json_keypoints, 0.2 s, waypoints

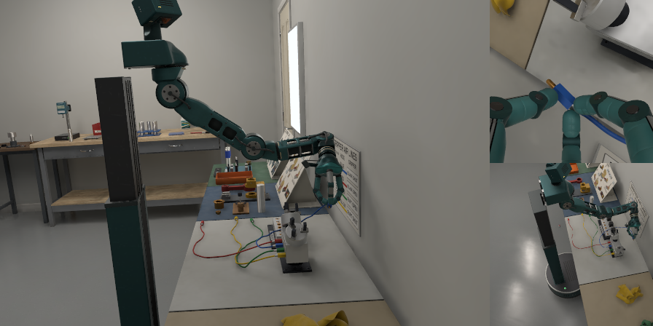R 576 -214 222, -11 -46 -88, 19 86 -47, 14, tips 0 -25 153, 10 6 148, -8 5 149. Base. Camera 158 -1512 646, 10 97 -20, 99 -12 -6
{"arm": {"points": [589.0, -158.9, 328.4, 572.9, -228.3, 230.3, 579.4, -199.1, 214.4], "thumb": [0.0, -24.8, 152.5], "index": [10.1, 5.9, 148.3], "middle": [-7.9, 4.5, 149.0]}, "base": [0.0, 0.0, 0.000]}

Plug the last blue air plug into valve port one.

{"arm": {"points": [593.8, -160.0, 374.3, 583.1, -228.0, 275.5, 587.7, -211.2, 265.5], "thumb": [0.0, -22.4, 151.8], "index": [-1.9, -1.2, 139.7], "middle": [2.2, -1.5, 142.3]}, "base": [0.2, 0.0, 0.000]}
